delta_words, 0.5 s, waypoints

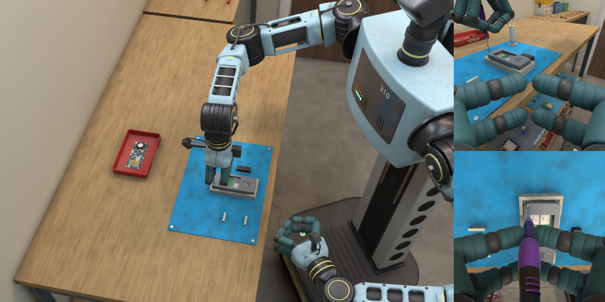R -14 1058 753, 3 100 1, 19 -2 98, 3, tips 18 -10 107, 19 9 107, -19 5 109, -19 -4 109. L 148 1059 615, -42 12 90, 91 0 42, 3, tips 19 10 109, 19 -10 109, -19 -10 109, -19 10 109. Base. Camera 1135, 0 79 62, 100 0 0

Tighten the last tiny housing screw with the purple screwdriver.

R down 1 near 1 cw 3 close 3t499510493i509485486m500482484r500518483 L right 0 close 1t500500499i500500500m500500500r500499500
